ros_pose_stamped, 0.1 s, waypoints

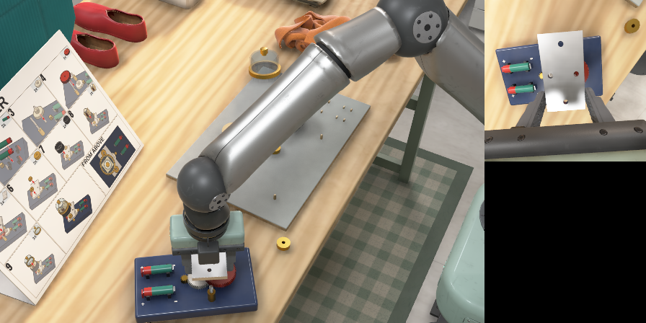R 481 373 104, 5 -8 -100, -83 -56 0, 57. Base. Camera 121 909 1027, 33 -60 -73, -87 -49 0
pose: {position: {x: 0.4806, y: 0.3731, z: 0.1043}, orientation: {x: 0.882, y: -0.469, z: 0.043, w: 0.022}}
gripper: {position: 0.0572}
base: {forward: 0.0000, left: 0.0000, turn_left: 0.000}

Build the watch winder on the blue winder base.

pose: {position: {x: 0.4767, y: 0.3786, z: 0.0984}, orientation: {x: 0.888, y: -0.457, z: 0.046, w: 0.025}}
gripper: {position: 0.0472}
base: {forward: 0.0000, left: -0.0004, turn_left: 0.000}
